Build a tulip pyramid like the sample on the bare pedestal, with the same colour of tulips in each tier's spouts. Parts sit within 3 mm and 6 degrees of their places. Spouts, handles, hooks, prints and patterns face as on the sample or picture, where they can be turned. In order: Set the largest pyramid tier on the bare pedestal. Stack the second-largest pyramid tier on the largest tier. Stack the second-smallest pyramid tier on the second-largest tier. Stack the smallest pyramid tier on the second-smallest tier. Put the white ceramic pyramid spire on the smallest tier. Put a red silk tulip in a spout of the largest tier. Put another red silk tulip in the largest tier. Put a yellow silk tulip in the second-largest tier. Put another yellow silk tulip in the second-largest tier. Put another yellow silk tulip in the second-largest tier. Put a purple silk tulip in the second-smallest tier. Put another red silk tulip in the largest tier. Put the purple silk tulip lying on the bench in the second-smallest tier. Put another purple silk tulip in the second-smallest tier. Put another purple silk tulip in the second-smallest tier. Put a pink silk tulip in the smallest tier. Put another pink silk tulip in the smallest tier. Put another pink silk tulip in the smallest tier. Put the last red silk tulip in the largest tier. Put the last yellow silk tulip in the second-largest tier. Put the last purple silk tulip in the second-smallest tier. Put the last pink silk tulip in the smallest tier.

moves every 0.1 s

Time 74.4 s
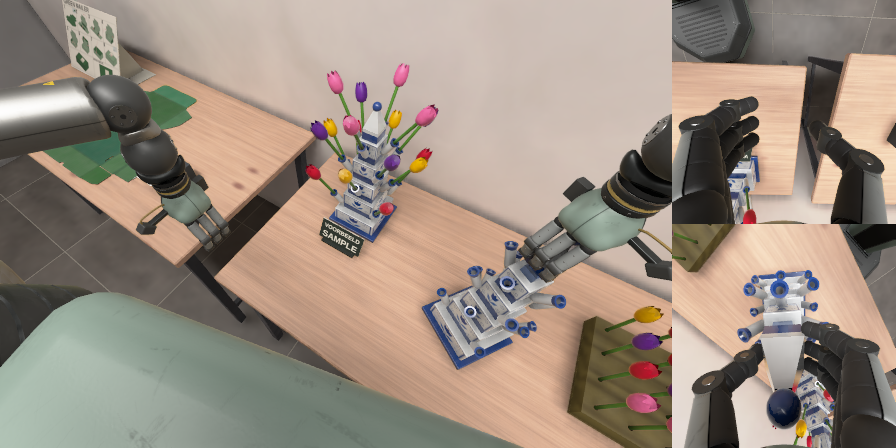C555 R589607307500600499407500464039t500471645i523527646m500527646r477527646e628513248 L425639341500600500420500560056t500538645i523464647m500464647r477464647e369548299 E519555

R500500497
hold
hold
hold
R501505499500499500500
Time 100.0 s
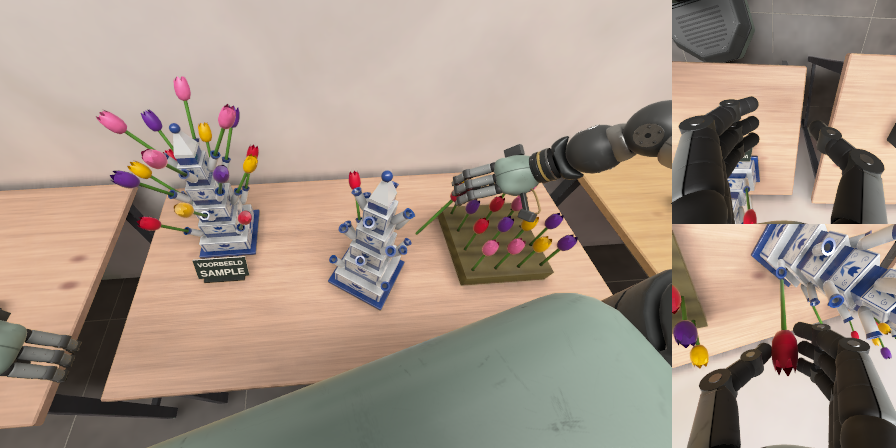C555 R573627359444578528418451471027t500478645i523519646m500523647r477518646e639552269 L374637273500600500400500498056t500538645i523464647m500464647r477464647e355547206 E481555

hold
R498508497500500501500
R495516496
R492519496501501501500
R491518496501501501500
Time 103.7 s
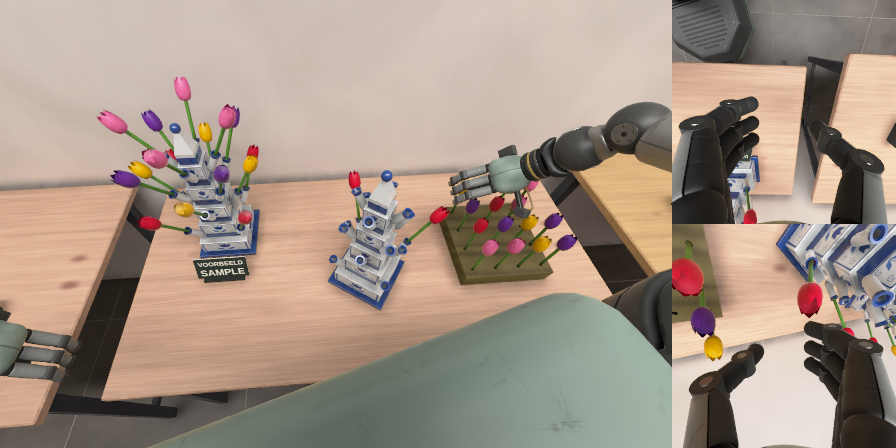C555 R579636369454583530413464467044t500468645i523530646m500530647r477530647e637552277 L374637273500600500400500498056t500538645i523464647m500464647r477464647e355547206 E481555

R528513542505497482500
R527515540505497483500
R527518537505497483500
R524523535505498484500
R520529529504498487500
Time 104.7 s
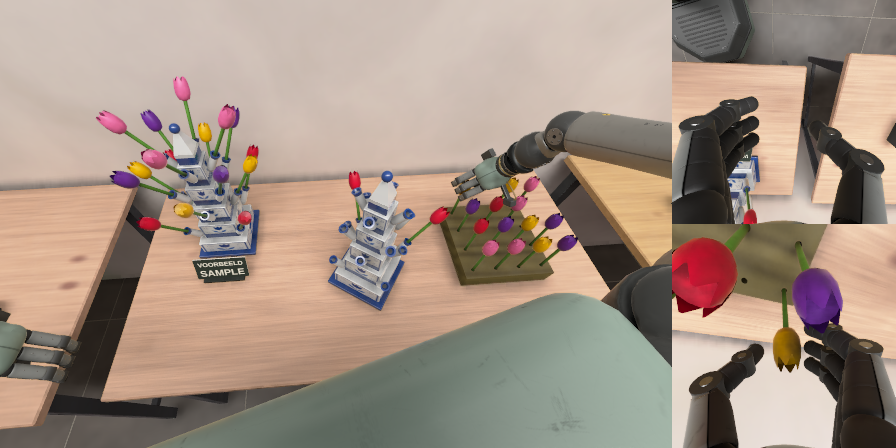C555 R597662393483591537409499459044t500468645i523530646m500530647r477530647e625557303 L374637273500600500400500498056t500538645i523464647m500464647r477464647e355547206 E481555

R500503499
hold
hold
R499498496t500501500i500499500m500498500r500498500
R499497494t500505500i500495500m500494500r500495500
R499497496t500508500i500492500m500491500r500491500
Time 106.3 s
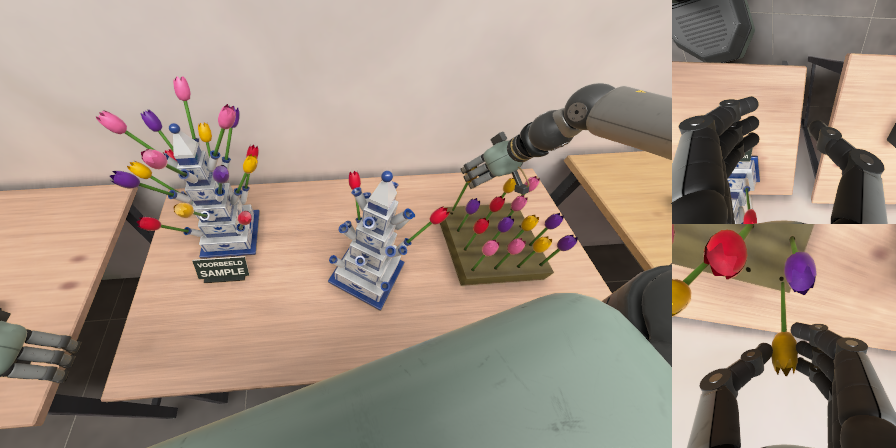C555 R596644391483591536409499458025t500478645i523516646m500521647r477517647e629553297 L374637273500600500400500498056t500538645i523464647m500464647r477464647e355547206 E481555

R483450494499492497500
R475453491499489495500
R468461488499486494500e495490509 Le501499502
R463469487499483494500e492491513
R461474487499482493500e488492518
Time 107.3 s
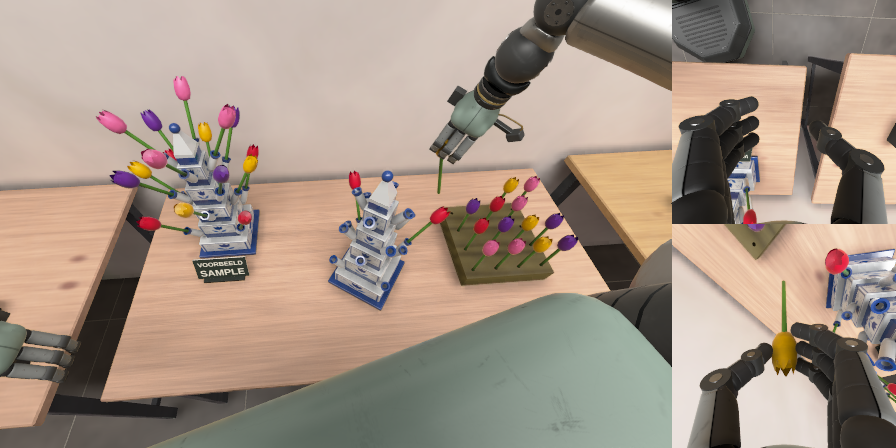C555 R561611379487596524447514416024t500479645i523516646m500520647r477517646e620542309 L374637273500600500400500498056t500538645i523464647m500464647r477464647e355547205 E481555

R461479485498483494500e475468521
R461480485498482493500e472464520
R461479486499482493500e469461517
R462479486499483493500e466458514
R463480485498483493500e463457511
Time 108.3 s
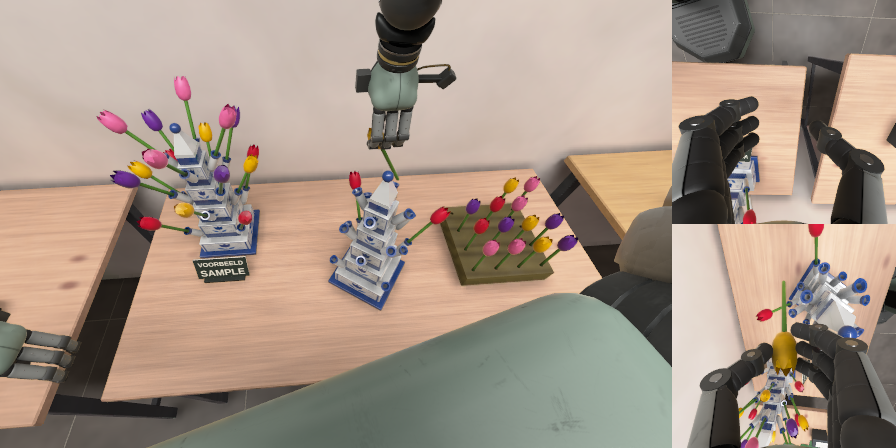C555 R522590365500599515510515402024t500479645i523516646m500520647r477517646e585504322 L374637273500600500400500498056t500538645i523464647m500464647r477464647e355547205 E481555

R469485484498482494500e459475497
R470486482498482494500
R472487481498483494500
R474488481498483494500e464483493
R476490481497482494500e464480487
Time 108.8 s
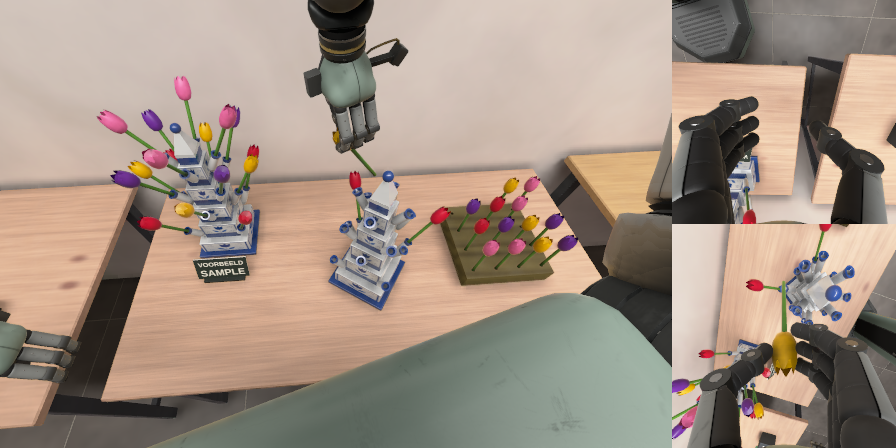C555 R503582355508599512547507412024t500479645i523516646m500520647r477517646e565492319 L374637273500600500400500498056t500538645i523464647m500464647r477464647e355548205 E481555

R478492480497482495500e467484488
R480494478497483495500
R483496477497483495500
R487499476497482495500
R490501474497482495500
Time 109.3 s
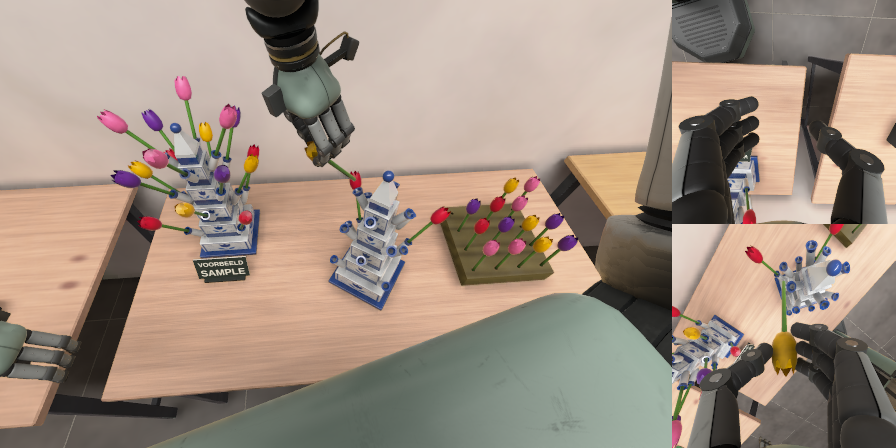C555 R492580344515598510574496433024t500479645i523516646m500520647r477517646e550486314 L374637273500600500400500498056t500538645i523464647m500464647r477464647e356547206 E481555

R494504473496483496500
R498508470495483496500
R504513468495482496500
R508518466495482496500
R512521464494483496500
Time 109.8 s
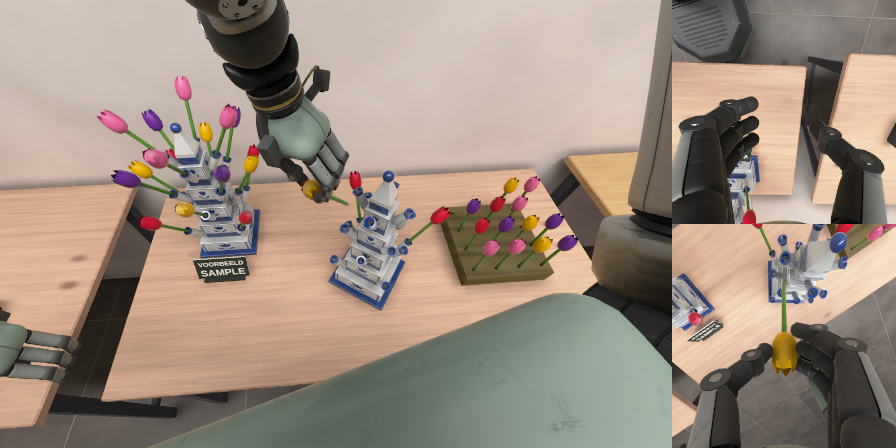C555 R491586328521598508591484461024t500479645i523516646m500520647r477517646e546485313 L375637273500600500400500498056t500538645i523464647m500464647r477464647e356547206 E481555

R514522463493483495500e494503502
R515525465493483495500e492506505
R516527468494484496500e491513513
R517533475495485497500
R517537485496488497500
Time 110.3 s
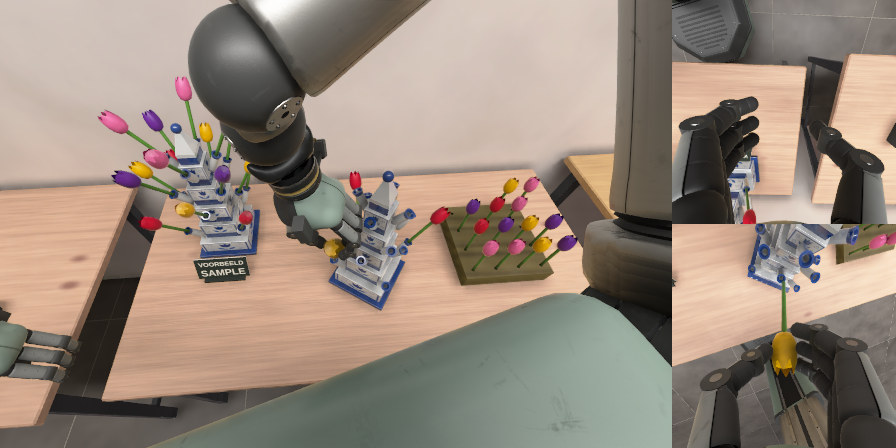C555 R498599311526596505596474490024t500479645i523516646m500520647r477517646e543491318 L374638273500600500400500498056t500538645i523464647m500464647r477464647e356547206 E481555

R513532495497493498500
R509522502498497499500
R505511502
hold
R502499499501500501500
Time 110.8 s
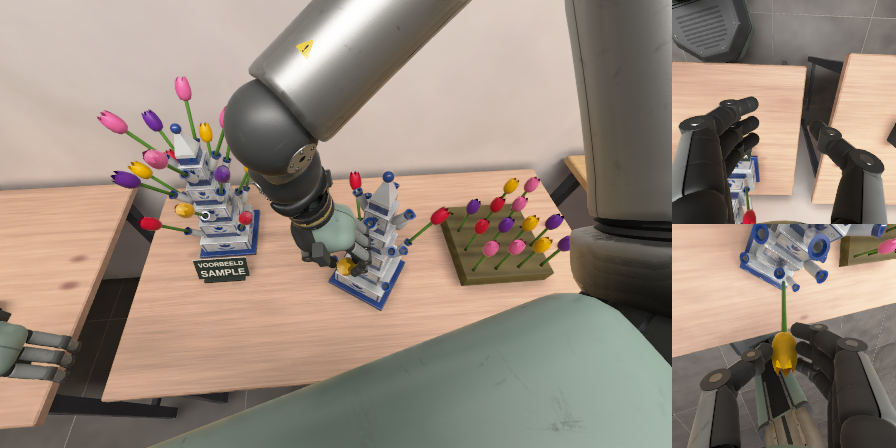C555 R502612309529596504596471501024t500479645i523516646m500520647r477517646e539497322 L374638273500600500400500498056t500538645i523464647m500464647r477464647e356547206 E481555

hold
hold
R501499500
hold
hold
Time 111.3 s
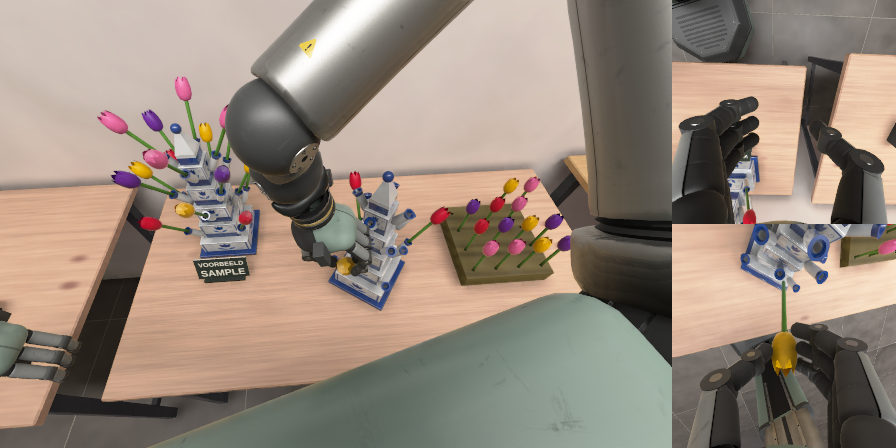C555 R502612310528596504596472500024t500479645i523516646m500520647r477517646e540496322 L374638273500600500400500498056t500538645i523464647m500464647r477464647e355547206 E481555

R502499499
hold
Rt500506498m500496500r500498500
hold
hold
R502505505499500501500
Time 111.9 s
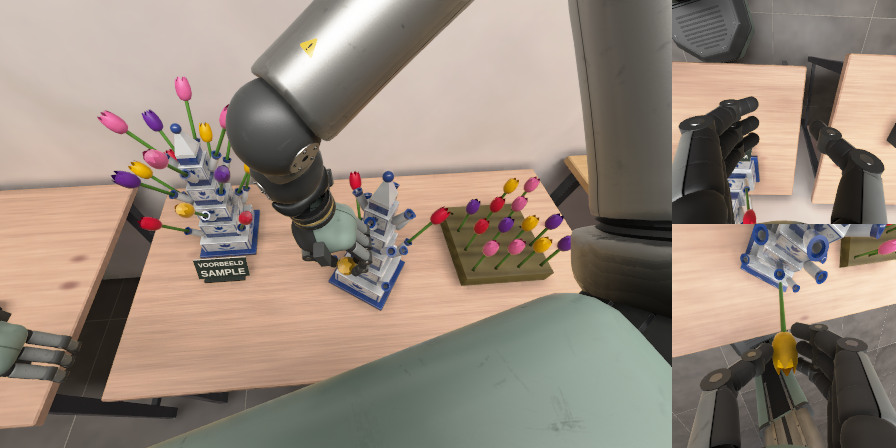C555 R502612310528596504596472501024t500479645i523516646m500521648r477517647e540496322 L374638273500600500400500498056t500538645i523464647m500464647r477464647e356548206 E481555

R502511511498500502500
R504515512498500502500
R505516510
R506515507
R506515506
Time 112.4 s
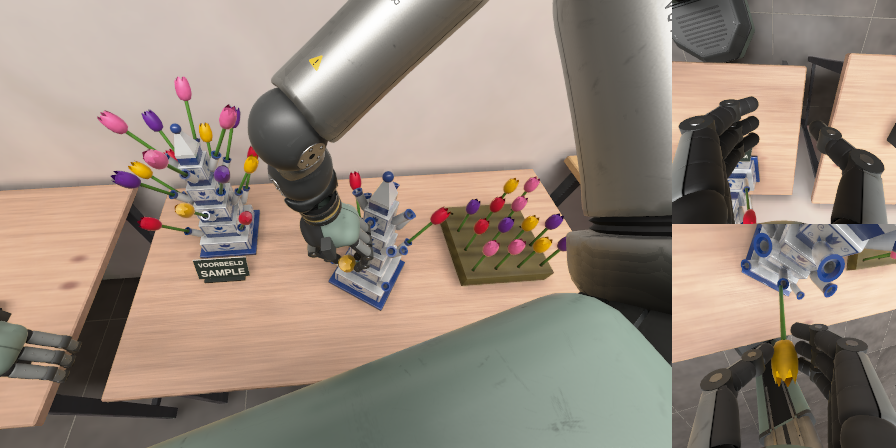C555 R504620315526596502596474501021t500480644i523516646m500519647r477519647e542502327 L374638273500600500400500498056t500538645i523464647m500464647r477464647e355548206 E481555

R506515506i500499500r500494498e498508504
R506514507m500497499
R505511506
R504508503t500502500i500499500m500498499
R502504501i500499500r500499500
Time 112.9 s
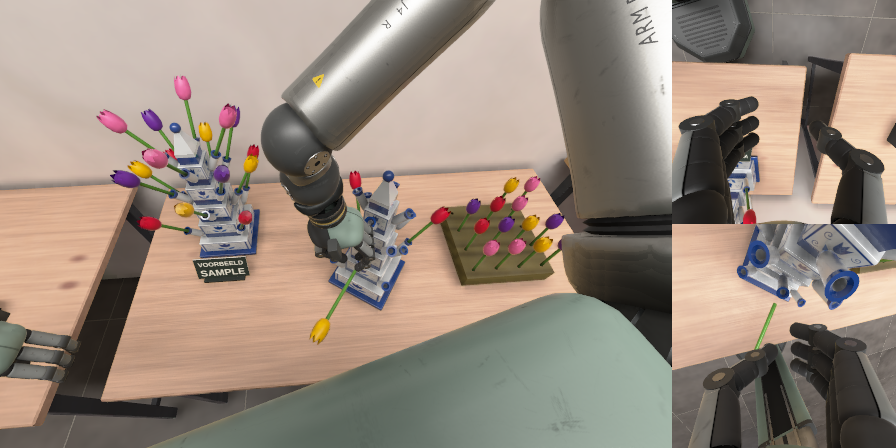C555 R506626318527596502596473501013t500484643i523515646m500515646r477513646e541505329 L374637273500600500400500498056t500538645i523464647m500464647r477464647e355547205 E481555

R501501500t500499502i500500501m500500501r500502501
Rt500499501i500501501m500500501r500501501
Rt500498502m500501501r500502501
Rt500499501i500500501m500499500
Ri500499500
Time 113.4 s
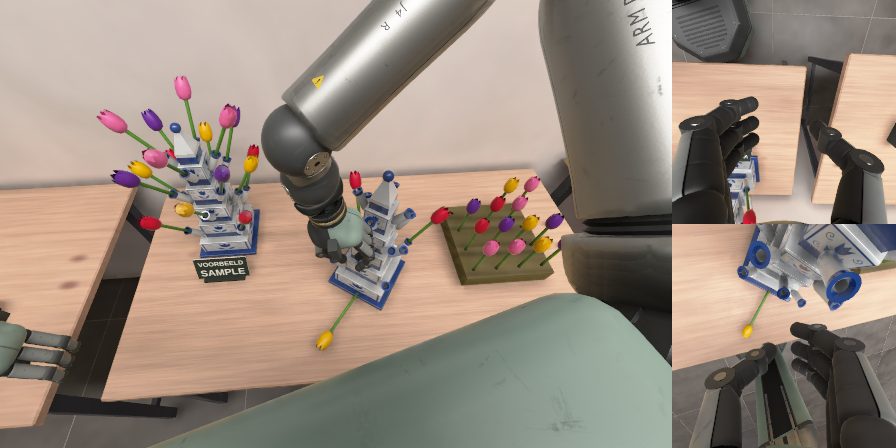C555 R506626319526596502596474501015t500483645i523516647m500515647r477515647e541506329 L374637273500600500400500498056t500538645i523464647m500464647r477464647e355547206 E481555

hold
hold
hold
hold
R499492496t500497500i500503500m500504500r500503500 L507501501500501500500t500497501i500503500m500503500r500503500e499493507
R497482491t500494500i500507500m500507500r500507500 L514504503500502500500t500495500
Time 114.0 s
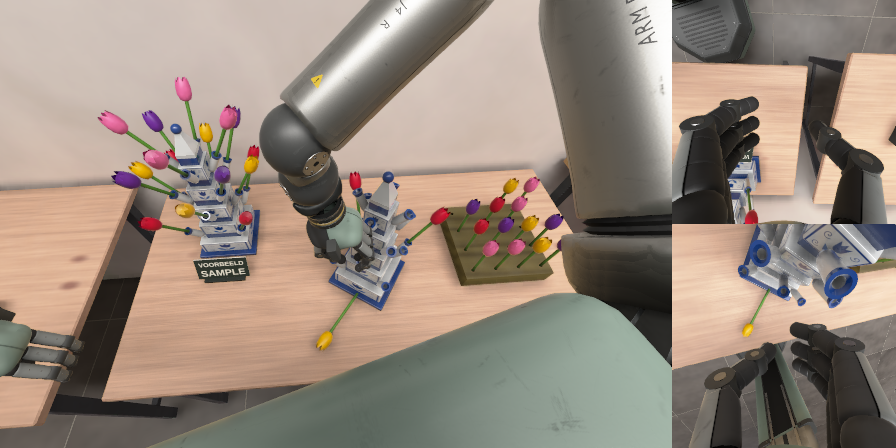C555 R506625318526596502596474501015t500482645i523515647m500515647r477516647e541506329 L375638273500600500400500498055t500537645i523464647m500465647r477465647e355547206 E481555

R497470487501502501500t500491500i500510500m500510500r500510500 L521506505501503500500t500499500i500501500m500501500r500501500
R499462485502506501500t500489500i500511500m500511500r500511500 L526509507501504500500t500496500i500502500m500502500r500502500
R504459489503511501500t500490500i500509500m500509500r500509500 L531509508500505500500t500499500i500501500m500501500r500501500
R511462495504514502500m500506500 L534510509500505500500t500500501
R516471502505516503500e530483488 L536512511501505500500t500501500
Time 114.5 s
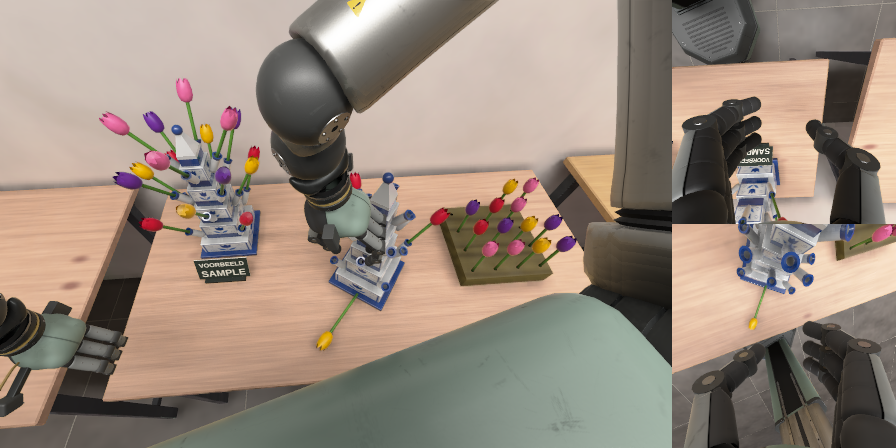C555 R507605313524597504596477483042t500469645i523529647m500529647r477529647e550495322 L391645278500600500400500507050t500534645i523467647m500467647r477467647e355545220 E481555

R520481507506518503500 L538513511501506500500
R521486509506518502500 L538512510501506500500e505496542
R521487510505517502500 L538512511501506499500
R521488510505517503500 L537512511501506499500
R521488509506517503500 L538513510501506500500
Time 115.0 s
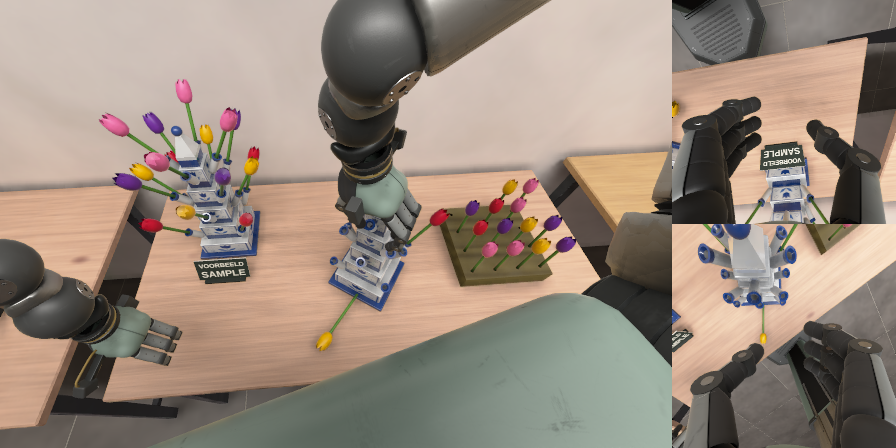C555 R516599318520598506587485453044t500468645i523530647m500530647r477530647e567491318 L409652283501600501401500517050t500535645i523467647m500467647r477467647e358545242 E481555

R522488510506518503500 L539513510501506500500
R521489510506518503500 L538513509501506499500e518508543
R520491511505518503500 L538513510501506499500
R520493511505517503500 L537512510501506500500
R519494512505517503500e521503492 L537512510501505500500
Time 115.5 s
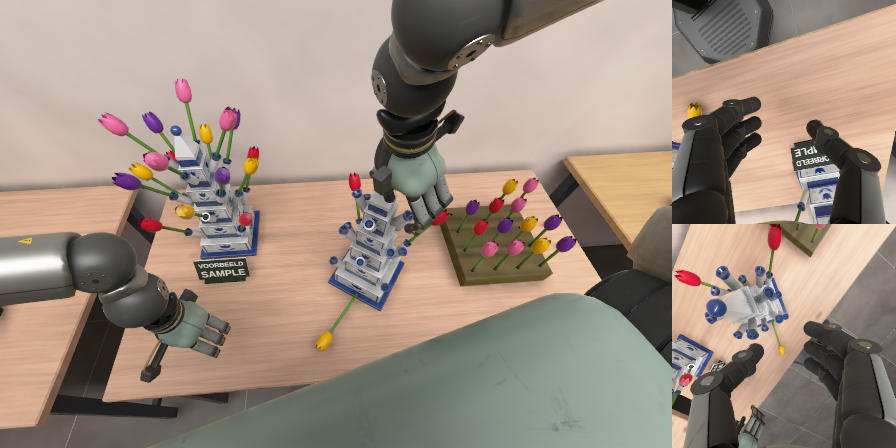C555 R528593324517598510564497424044t500468645i523530647m500530647r477530647e583493313 L431660289501600503404500529050t500535645i523467647m500467647r477467647e369550266 E481555

R518496513504517503500 L537513509500506499500
R517498514504517503500 L537513508500506499500
R517500514504517503500 L537513509501506500500e531513532
R516502514504518504500 L537513509501506500500e533512530
R516504515504518504500 L537513508501506500500e533515526
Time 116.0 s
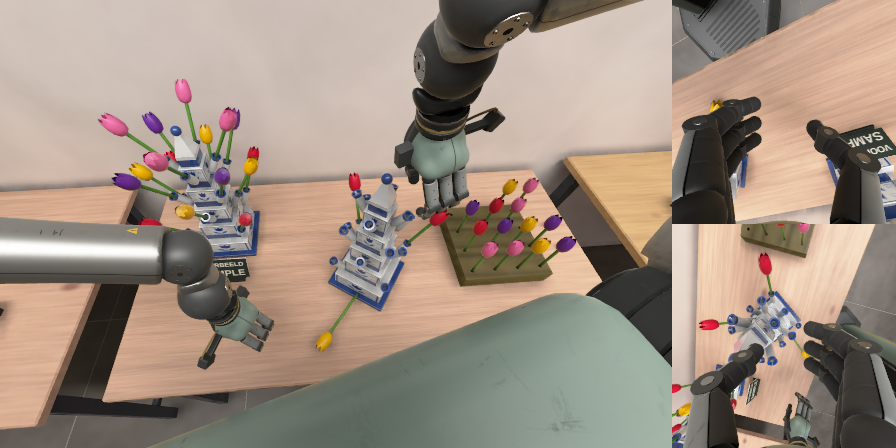C555 R537594333513598512535507407044t500468645i523530647m500530647r477530647e595497310 L452668294501600503408500540050t500535645i523467647m500467647r477467647e385558284 E481555

R515506516503518504500 L537512507501506499500e533515522
R514507516503518504500 L538513506501506499500e534513521
R513509517503517504500 L537513506501506500500e535514519
R513512518503517505500 L537513505501506500500e535515516
R512514518502517505500 L537512502501506499500
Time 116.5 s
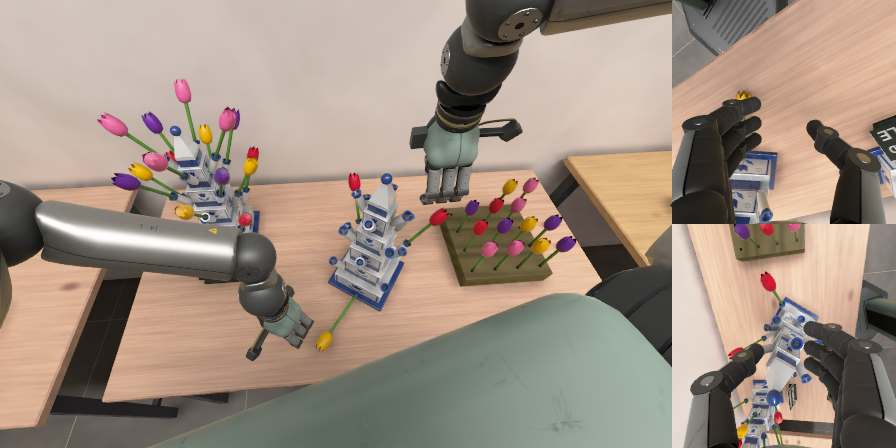C555 R544598342510599513505513401044t500468645i523530647m500530647r477530647e604506310 L470675298502600504413500549050t500535645i523467647m500467647r477467647e405566295 E481555

R512516519502518505500 L537513499501506499500
R511517519502518505500 L534515496501505500500
R511518519502517506500 L530516494501505500500
R513517519502517506500 L524517493500504500500
R514516518502517505500 L519517493500503499500
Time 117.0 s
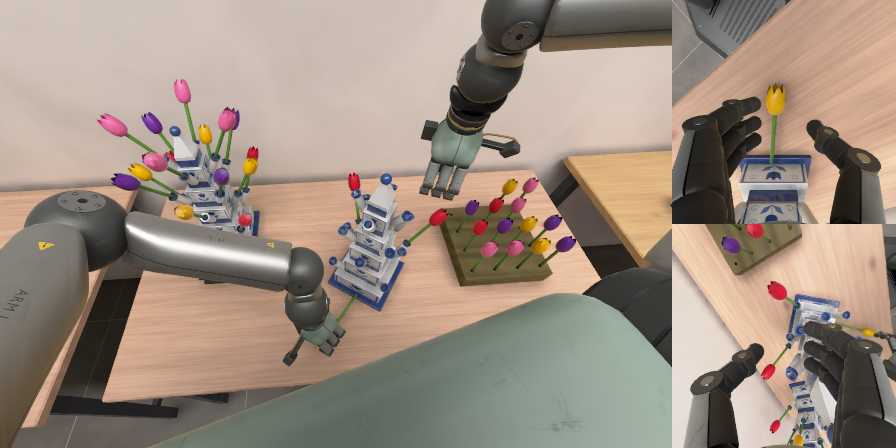C555 R552609354503599514468514406044t500468645i523530647m500530647r477530647e610517310 L489684296503600504418500558050t500535645i523467647m500467647r477467647e421575298 E481555

R512512515502514504500 L512516495
R509508510502510503500e508516499 L505514497501501500500
R504503504e506512499 L501508498
L500502499
R499498498501500500500
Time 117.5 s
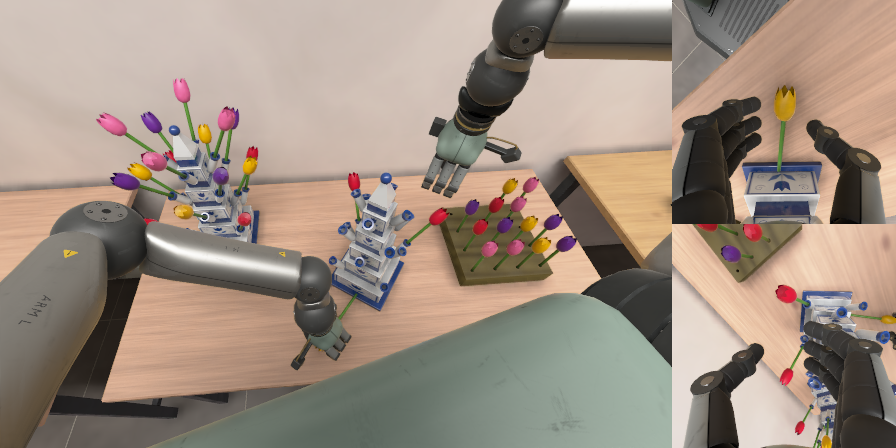C555 R555612358501599515456514411044t500468645i523530647m500530647r477530647e614523309 L491689295503600505419500559050t500535645i523467647m500467647r477467647e425579298 E481555

R499498498 L499499499
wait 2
R499499498
R498499497 Le501497501
hold
R499498498 L499500499
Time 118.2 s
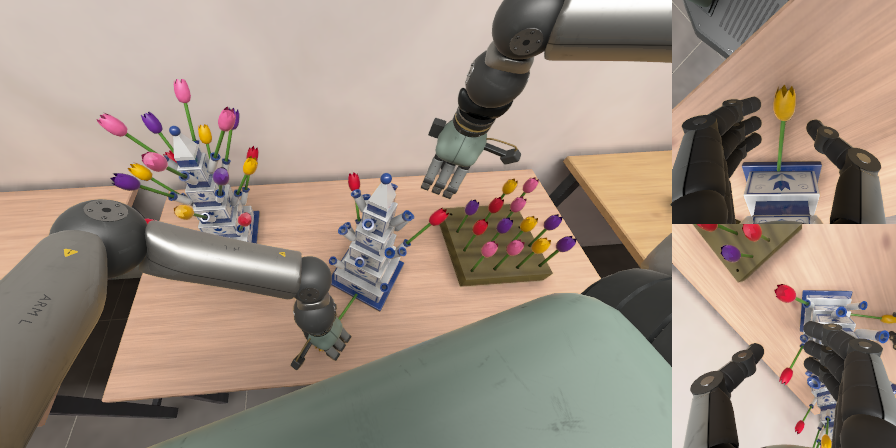C555 R555612358501599516456515411044t500468645i523530647m500530647r477530647e614523309 L491689295503600505419500559050t500535645i523467647m500467647r477467647e426579298 E481555

L499500499
hold
L499503499
L499509500
L499516500
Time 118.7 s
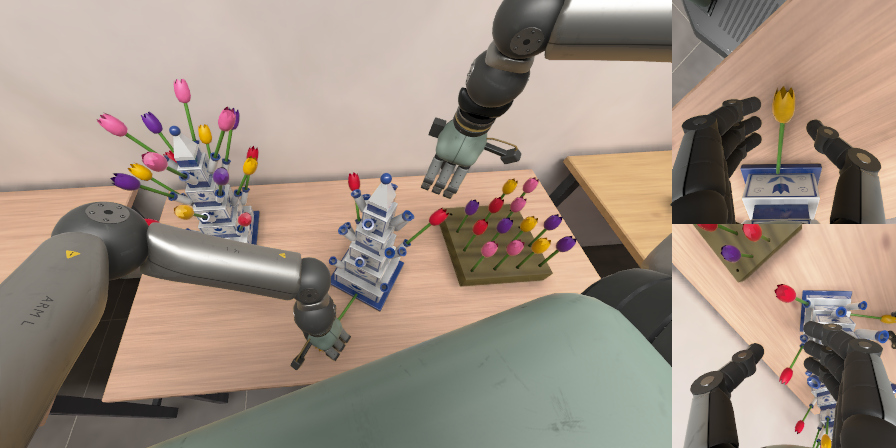C555 R555612358501599516456515411044t500468645i523530647m500530647r477530647e614523309 L491691295503600505419500559050t500535645i523467647m500467647r477467647e426580298 E481555

L499522500500501499500
L500522500
L499519500500500500500
L500512499
hold
